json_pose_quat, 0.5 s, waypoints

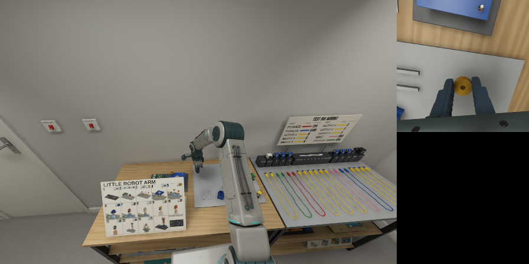R 626 72 102, 0 -1 -100, 98 19 -1, 24. Base. Camera 11 139 859, 81 -10 -57, -12 -99 0
{"arm": {"position": [0.626, 0.072, 0.102], "rotation": [0.002, 0.638, 0.770, -0.005], "gripper": 0.024}, "base": [0.000, 0.000, 0.000]}

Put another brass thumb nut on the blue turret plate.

{"arm": {"position": [0.591, 0.194, 0.118], "rotation": [0.003, 0.282, 0.959, -0.003], "gripper": 0.000}}
